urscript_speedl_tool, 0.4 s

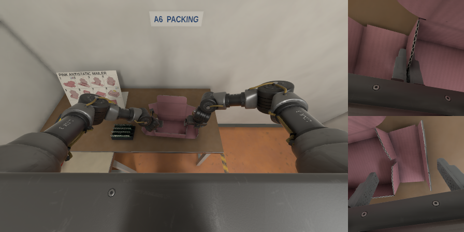R 130 711 378, -6 97 23, 99 8 -7, 104. L -126 797 440, 4 86 51, 100 0 -8, 2. Base. Head 0 58. Camera 1618, 0 85 53, 100 0 0

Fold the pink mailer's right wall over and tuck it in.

speedl(in_tool([-0.043, -0.011, 0.183, 0.14, -0.02, -0.01]), a=5) # right
rq_move(14) # right
speedl(in_tool([0.000, 0.000, 0.000, 0.00, 0.00, 0.00]), a=5) # left
rq_move(254) # left
set_base([0.000, 0.000, 0.000])
set_head([0.00, 0.00])
